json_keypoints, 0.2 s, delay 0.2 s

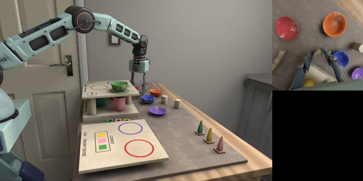R 620 291 52, 0 0 -100, 77 -63 0, 51. Base. Camera 331 -643 366, 27 92 -30, 96 -28 2
{"arm": {"points": [619.7, 290.1, 171.6, 592.2, 313.0, 51.7, 647.0, 268.1, 51.5]}, "base": [0.0, 0.0, 0.000]}

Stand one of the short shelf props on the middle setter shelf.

{"arm": {"points": [619.7, 290.1, 171.8, 607.7, 300.4, 51.8, 631.5, 280.8, 51.7]}, "base": [0.0, 0.2, 0.000]}
